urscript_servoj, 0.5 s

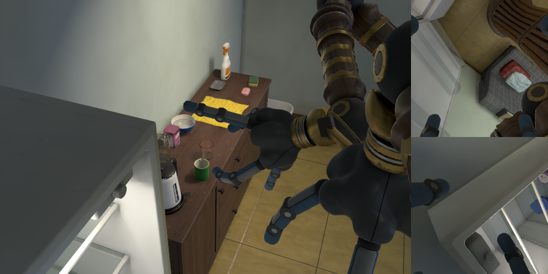R joints 26 116 -80 136 64 -102 5, 594 -1 1729, 83 -6 -56, -11 96 -27, 100, tips 0 -66 179, 146 0 158, 0 53 179, -146 0 158. L joints 82 114 -34 131 -32 108 -18, 306 272 1846, 0 0 -100, 0 -100 0, 195, tips 0 110 179, 110 0 179, 0 -110 179, -110 0 179. Torso joints 778. Camera 346 639 2295, 34 -72 -61, -91 -42 -1
servoj([0.4624, 2.0265, -1.3968, 2.3807, 1.1170, -1.7811, 0.0847]) # right
rq_move(125) # right
set_thumb([0.000, -0.066, 0.179]) # right
set_index([0.146, 0.000, 0.158]) # right
set_middle([0.000, 0.053, 0.179]) # right
set_ring([-0.146, 0.000, 0.158]) # right
servoj([1.4300, 1.9980, -0.5914, 2.2808, -0.5629, 1.8788, -0.3194]) # left
rq_move(0) # left
set_thumb([0.000, 0.110, 0.179]) # left
set_index([0.110, 0.000, 0.179]) # left
set_middle([0.000, -0.110, 0.179]) # left
set_ring([-0.110, 0.000, 0.179]) # left
set_torso([0.778])

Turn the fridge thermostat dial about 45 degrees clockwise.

servoj([0.2377, 2.0110, -1.7157, 2.3633, 0.6552, -1.8994, 0.1518]) # right
rq_move(152) # right
set_thumb([0.000, -0.053, 0.179]) # right
set_index([0.146, 0.000, 0.157]) # right
set_middle([0.000, 0.049, 0.179]) # right
set_ring([-0.146, 0.000, 0.157]) # right
servoj([1.4290, 2.0002, -0.5906, 2.2785, -0.5612, 1.8783, -0.3186]) # left
set_torso([0.777])
